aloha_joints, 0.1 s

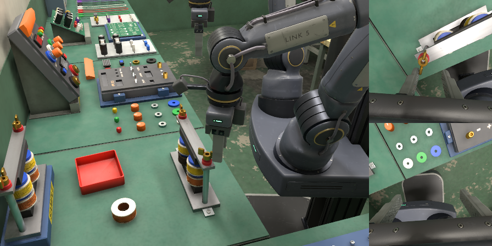R joints -26 9 7 98 -18 84 36, 360 -112 234, 0 0 -100, 0 -100 0, 110. L joints 5 -7 -4 113 -21 72 -17, 317 331 163, 0 0 -100, -24 -97 0, 43. Torso joints 396. Base. Camera 378 906 604, 2 -84 -55, -100 -2 0
[0.090, -0.123, -0.078, 1.969, -0.374, 1.251, -0.297, 0.39, -0.449, 0.157, 0.114, 1.714, -0.313, 1.471, 0.626, 1.00, 0.396, 0.000, 0.000, 0.000]

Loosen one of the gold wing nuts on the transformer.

[0.090, -0.113, -0.079, 1.962, -0.374, 1.256, -0.305, 0.38, -0.449, 0.157, 0.114, 1.714, -0.313, 1.470, 0.626, 1.00, 0.396, 0.000, 0.000, 0.000]
